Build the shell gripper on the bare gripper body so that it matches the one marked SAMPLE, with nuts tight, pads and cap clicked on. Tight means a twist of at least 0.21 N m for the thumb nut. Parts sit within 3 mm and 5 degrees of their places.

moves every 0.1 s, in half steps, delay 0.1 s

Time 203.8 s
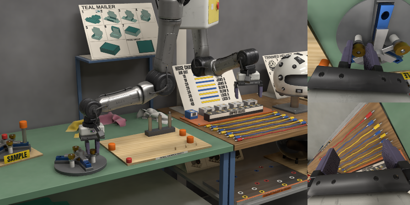C514 R606614721505600503400505504094e561589787 L436652652499600500402499478026e507589690

L502500501500614500500
L502500501499612502500
L502500501499612502500
L502500501499614502500
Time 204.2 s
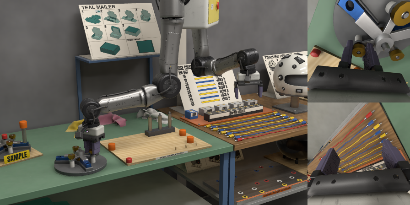C514 R606614721505600503400505504094e561589787 L436652652499600501418499557026e513589676

L502500501500614500500
L502500501500614500500
L502500501499614502500
L502498501499612502500
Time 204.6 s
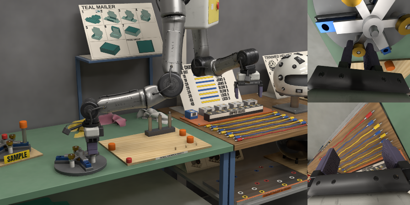C514 R606614721505600503400505504094e561589787 L436652652500600501486499599026e515586660

L503498499499612502500
L503498499498612499500
L503498499497614501500
L503498499499614502500
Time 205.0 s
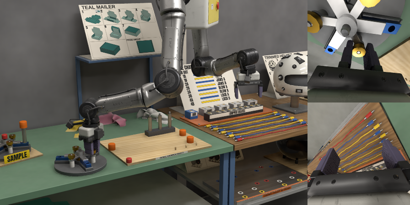C514 R606614721505600503400505504094e561589787 L436652652500600501562500578026e514580645

L503498499497614501500
L503498499497614501500
L503498499499614502500e473464455
L502498501499612502500
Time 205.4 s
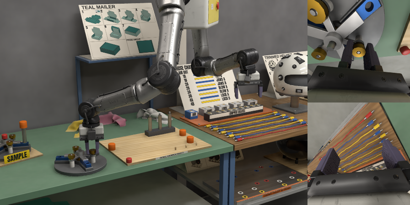C514 R606614721505600503400505504094e561589787 L436652652500600501600500507026e509572633

L500498500499612502500
L500498500499614502500
L500498500499614502500e471468471
L500498500499614502500
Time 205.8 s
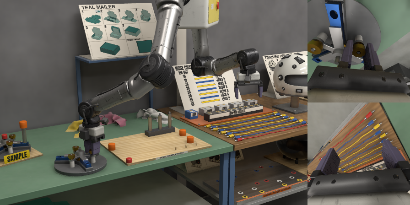C514 R606614721505600503400505504094e561588787 L436652652500600501573501432026e502564625

L500498500499614502500
L500498500500612500500
L500498500500604500514
L500498500500566500508
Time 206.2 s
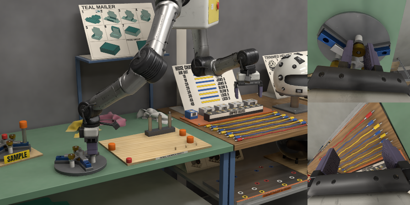C514 R606614721505600503400505504094e561588787 L436652652500600501499501400026e495558620

L500498500500524500500
hold
hold
hold
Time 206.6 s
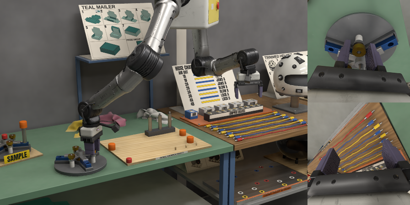C514 R606614721505600503400505504094e561588787 L436652652500600501470501405034e493556619

L500500500500492500500e508506502
L500500500500454500500e516516508
L502500501500414500500
L502500501500392500500
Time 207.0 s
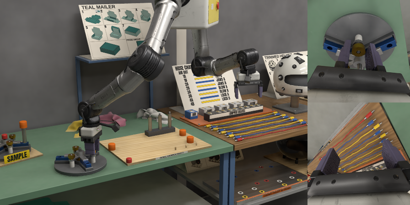C514 R606614721505600503400505504094e561588787 L436652652500600501483501401034e494557620

L500500500500388500500
L500500500500388500500e534534525
L500500500500388500500
L502502501501388498500
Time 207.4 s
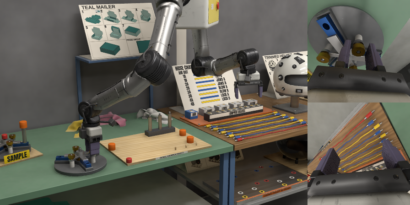C514 R606614721505600503400505504094e561588787 L436651652499600501559501419034e501563623

L500502500500388500500
L497500501500388500500e531538540
L499500502500388500500
L502500501501388498500
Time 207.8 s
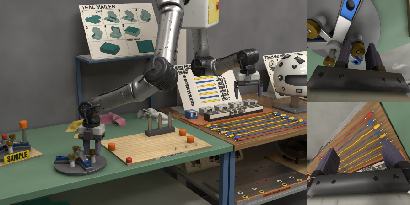C514 R606614721505600503400505504094e561588787 L436651652499600501599501489034e507570630

L500500500500388500500
L500500500500388500500e523538559
L500500500500390500500
L499500502501388498500
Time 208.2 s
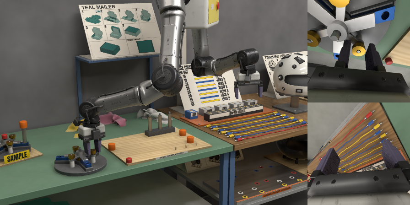C514 R606614721505600503400505504094e561589787 L436651652499600501576500565034e513578641

L498500499500388500500
L500502500498388499500
L502502501501388498500
L499500502500388500500e496522580
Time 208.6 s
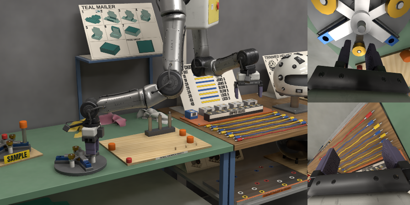C514 R606614721505600503400505504094e561589787 L437652652499600501504499600034e516584655

L500500500500390500500
L499500502500390500500
L500500500501388498500
L498500499498388499500
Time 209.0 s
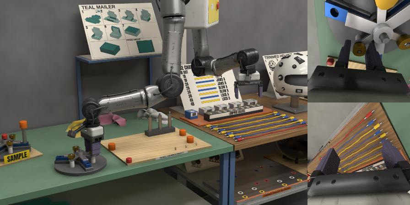C514 R606614721505600503400505504094e561588787 L437652652499600501430499571034e514588671

L497500501498388499500
L499500502500388500500
L500498500500390500500
L500498500500390500500
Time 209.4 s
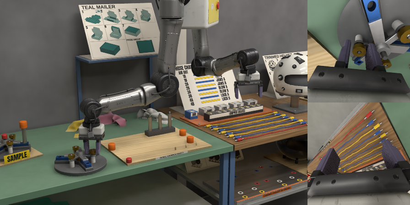C514 R606614721505600503400505504094e561588787 L437652652499600501400499496034e509589687

L498500499500396500500
L497500501498434499500
L498500499498476499500
hold
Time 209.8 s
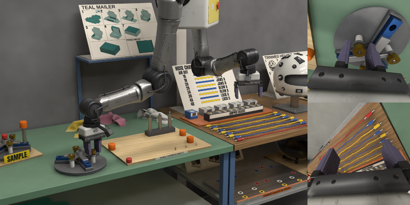C514 R606614722505600503400505504094e561588787 L436652652499600501425500434034e502587698

L501500498500500500485
hold
hold
hold
hold
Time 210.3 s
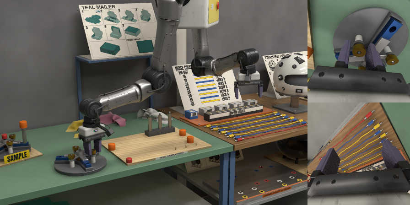C514 R606614721505600503400505504094e561588787 L437652652499600500426500432034e502587698

hold
hold
L502500501500500500491
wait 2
L502500501500546500500
L500500500500592500500
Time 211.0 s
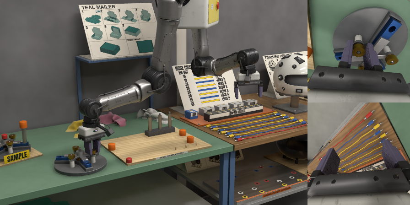C514 R606614721505600503400505504094e561588787 L436652652499600500426500432026e502587698

L502500501500612500500
L502500501500614500500
L502500501500614500500e538504427
L502498501499614502500
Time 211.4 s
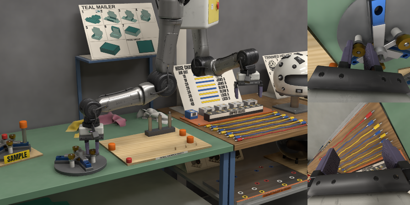C514 R606614721505600503400505504094e561588787 L436652652500600501400500499026e508589687

L502498501499614502500
L502498501499614502500
L502498501500612500500
L503498502500612500500
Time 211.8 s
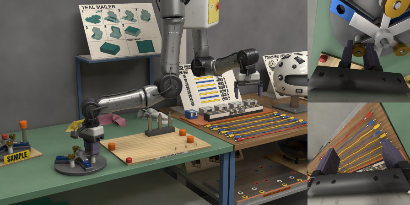C514 R606614721505600503400505504094e561589787 L436652652499600500431499572026e514588671

L503498502500614500500
L503498502500614500500
L503498499499614502500
L503498499499614502500
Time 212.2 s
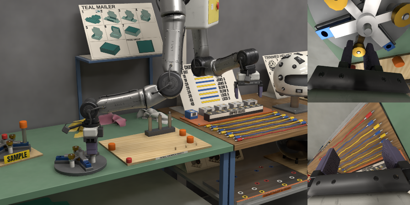C514 R606614721505600503400505504094e561589787 L436652652499600501506499600026e515584655

L503498499497614501500
L503498499498614499500
L503498499498614499500e482466442
L503498499497614501500
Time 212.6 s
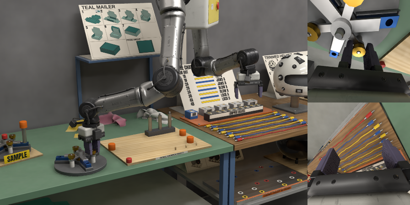C514 R606614721505600503400505504094e561589787 L436652652499600501577500564026e512577641

L503498499499614502500
L503498499499612502500
L501498498499612502500
L501498498499614502500e471464463
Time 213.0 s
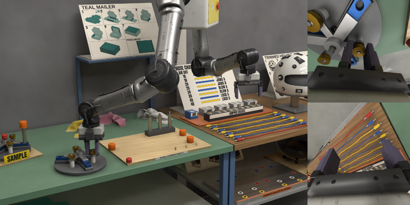C514 R606614721505600503400505504094e561589787 L436652652500600501599500487026e507570630

L501498498499614502500
L500498500499614502500
L500498500499614502500
L500498500499612502500e473470479
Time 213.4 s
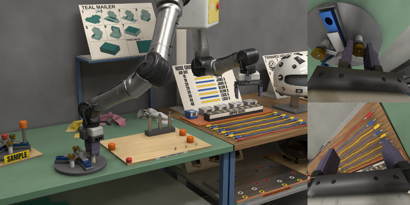C514 R606614721505600503400505504094e561589787 L436652652500600501558501418026e500563623

L500498500499612502500
L500498500499604502515
L500498500500568500508
L500498500500526500500
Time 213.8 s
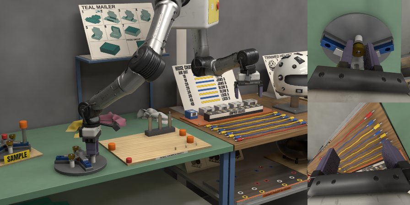C514 R606614721505600503400505504094e561589787 L436652652500600501481500402026e494557620

hold
L500498500500492500500
L500500500500454500500
L500500500500412500500e527524514
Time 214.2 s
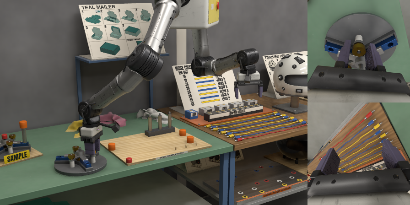C514 R606614721505600503400505504094e561589787 L436652652500600501472501404034e493556619

L502500501500392500500
L502500501500388500500
L498500499500388500500
L498500499500388500500e533536527
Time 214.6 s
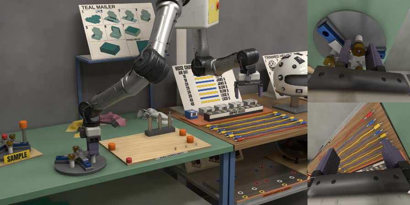C514 R606614721505600503400505504094e561588787 L437651652499600501541501409034e499561622

L500502500501388498500
L502502501501388498500
L500500500500388500500
L500500500500388500500e531538545
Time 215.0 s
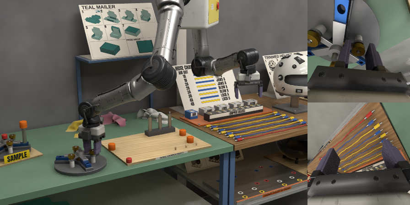C514 R606614722505600503400505504094e561589787 L436652652500600501595500468034e505568628

L502500501500388500500
L502502501500388500500
L498500499500388500500
L497500501501388498500
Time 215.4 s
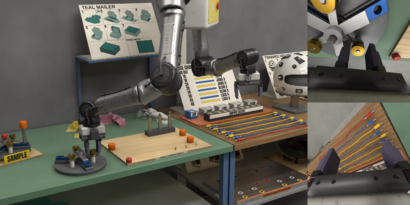C514 R606614721505600503400505504094e561588787 L437652652499600501588500548034e512575638

L499500502501388498500e515536568
L499500502500388500500
L502500501498390499500
L500500500498390499500
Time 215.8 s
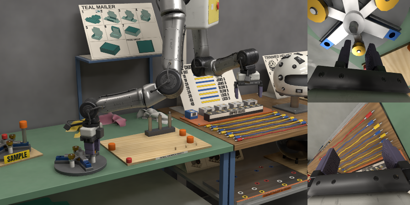C514 R606614721505600503400505504094e561589787 L436652652499600501524499597034e515583651

L498500499500388500500
L500502500500388500500
L500500500500388500500
L499500502500388500500
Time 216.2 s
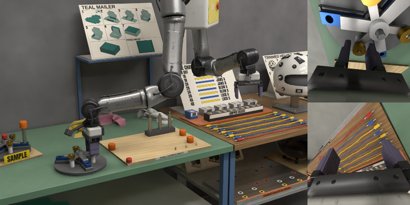C514 R606614721505600503400505504094e561589787 L436652652499600501445499584034e515587666

L499500502500388500500
L500500500501390498500
L500500500501390498500
L498500499500388500500
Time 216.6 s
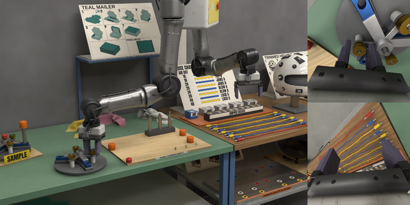C514 R606614721505600503400505504094e561589787 L437652652499600501401499517034e511589682

L499500502498388499500
L499500502498396499500
L498498499500434500500
L498498499500476500500
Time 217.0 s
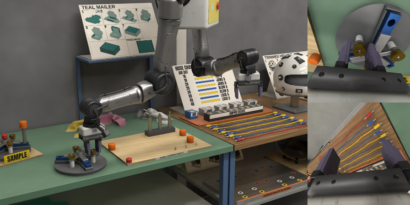C514 R606614721505600503400505504094e561589787 L437652652500600501419500441034e503588696

hold
L500500500498502499485
hold
L500500500500500500500
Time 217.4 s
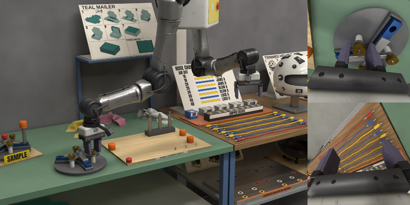C514 R606614721505600503400505504094e561589787 L437652652500600501426500433034e502588697

hold
hold
hold
hold
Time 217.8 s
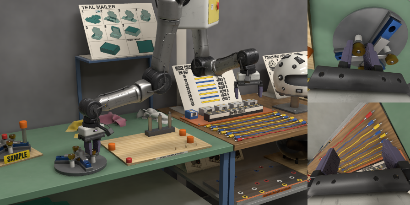C514 R606614721505600503400505504094e561589787 L436652652500600500426500432027e502588697

L502500501500500500491
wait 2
L502500501500544500500
L500500500500586500500
L502500501500606500500
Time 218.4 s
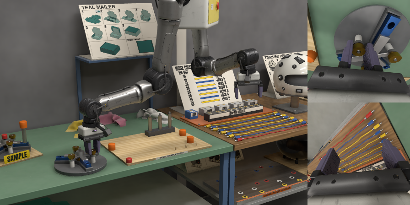C514 R606614721505600503400505504094e561589787 L436652652500600500414500449026e503588696

L502500501500608500500
L502500501499608502500
L502500501499608502500
L502500501500608500500
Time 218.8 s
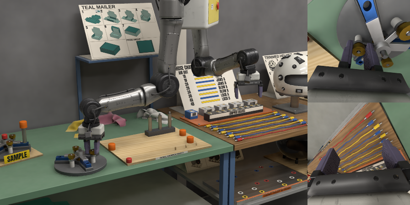C514 R606614721505600503400505504094e561589787 L436652652499600500403499524026e510589683

L502500501500608500500
L502500501500608500500
L503500502500608500500
L503500502500606500500
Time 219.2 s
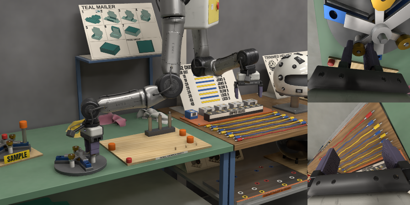C514 R606614721505600503400505504094e561589787 L436652652499600500447499585026e514588669

L503500502500606500500
L502500501500608500500
L503500499500608500500
L503500499499608502500
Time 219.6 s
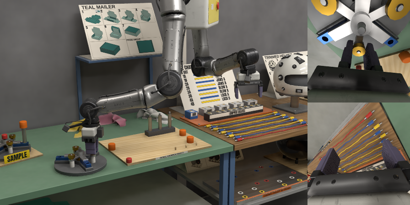C514 R606614721505600503400505504094e561589787 L436652652499600501522499598026e515584654

L503500499499608502500
L503500499497608501500
L503500499497608501500
L503500499497608501500
